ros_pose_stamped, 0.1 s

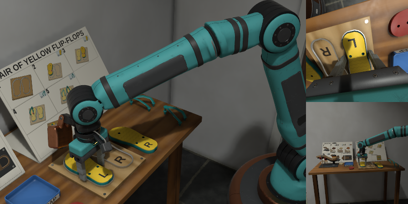R 614 534 32, 0 0 -100, 16 99 0, 67. Camera 108 1208 827, 35 -75 -56, -90 -43 1
pose: {position: {x: 0.6141, y: 0.5336, z: 0.0321}, orientation: {x: -0.080, y: -0.997, z: 0.002, w: 0.002}}
gripper: {position: 0.0670}

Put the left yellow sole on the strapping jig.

pose: {position: {x: 0.6142, y: 0.5335, z: 0.0310}, orientation: {x: -0.080, y: -0.997, z: 0.005, w: 0.001}}
gripper: {position: 0.0745}
